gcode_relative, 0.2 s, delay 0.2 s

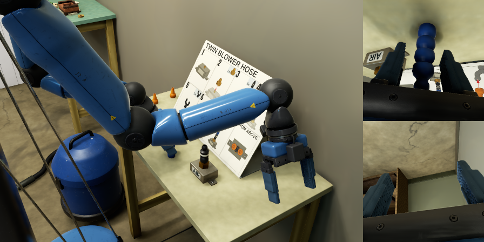R 569 -431 184, 4 -46 -89, 100 7 0, 94. L 433 -6 47, 46 -25 -85, 48 88 0, 52. Camera 118 -890 779, 30 77 -56, 93 -37 -1

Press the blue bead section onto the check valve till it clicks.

T2 G91 G1 X0.1 Y-0.1 Z-0.6 A0.0 B0.0 C0.0 S12.2
